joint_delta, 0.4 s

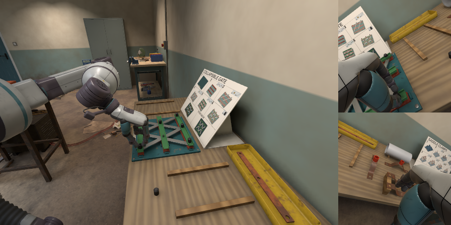R joints 139 58 -77 130 75 -92 71, 629 -171 172, 0 0 -100, 100 0 0, 119, tips 21 -14 152, 30 130 154, 6 130 155. L joints -30 111 72 139 58 -86 90, 617 271 52, 7 2 -100, -94 -33 -7, 1, tips 22 -44 153, 24 -74 155, 9 -56 78. Torso joints 272. Camera 826 -196 424, -16 89 -43, 99 17 -2

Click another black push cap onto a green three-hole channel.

R500499499498499500500500 L491500489500484508506499t503481494i503520493m500500501
